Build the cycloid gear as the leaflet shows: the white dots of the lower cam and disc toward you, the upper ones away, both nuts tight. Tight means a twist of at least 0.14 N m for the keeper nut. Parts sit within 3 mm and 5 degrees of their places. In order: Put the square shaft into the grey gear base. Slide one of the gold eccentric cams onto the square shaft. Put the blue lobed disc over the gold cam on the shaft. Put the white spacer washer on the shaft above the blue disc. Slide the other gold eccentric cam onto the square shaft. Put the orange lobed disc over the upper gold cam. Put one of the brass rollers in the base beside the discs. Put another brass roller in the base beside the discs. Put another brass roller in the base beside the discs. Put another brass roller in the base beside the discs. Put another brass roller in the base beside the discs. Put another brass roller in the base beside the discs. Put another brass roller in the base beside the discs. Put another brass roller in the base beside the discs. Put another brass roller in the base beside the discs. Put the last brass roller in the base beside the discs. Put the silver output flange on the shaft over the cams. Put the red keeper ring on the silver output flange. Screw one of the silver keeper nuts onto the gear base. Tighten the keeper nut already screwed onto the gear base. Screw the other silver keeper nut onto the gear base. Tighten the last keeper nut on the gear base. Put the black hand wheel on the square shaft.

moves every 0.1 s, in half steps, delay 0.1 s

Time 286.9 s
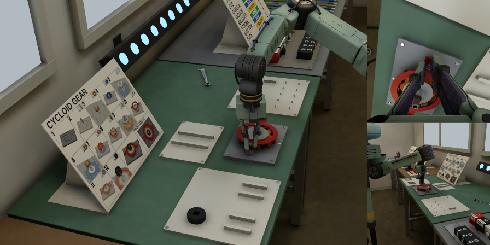C531 R540712574500600500400500508011e587639651

hold
hold
R500500503500500500514
R500500503500500500508
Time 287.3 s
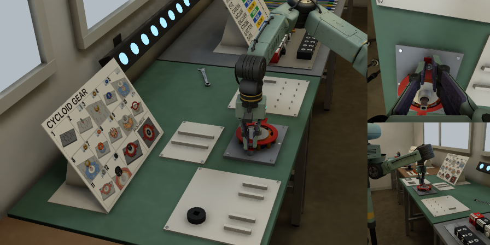C531 R540712574500600500403500522011e587638650

hold
hold
R500500500500496500500
R500500500500476500500
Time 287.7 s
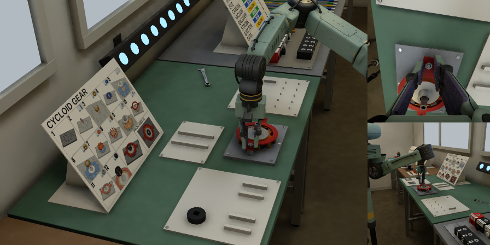C531 R540712574500600500403500523019e587638651

R500500500500454500500
R499500498500426500500e494518502
R499500498500404500500
R500500500500396500500e494526505
